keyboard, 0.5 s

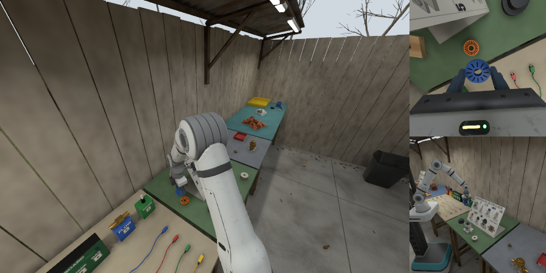R -135 651 526, 0 100 1, 56 1 -83, 53. Base. Camera 795, 0 51 86, 100 0 0

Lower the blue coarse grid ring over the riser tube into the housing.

> d101 r22 w23 q20 x4
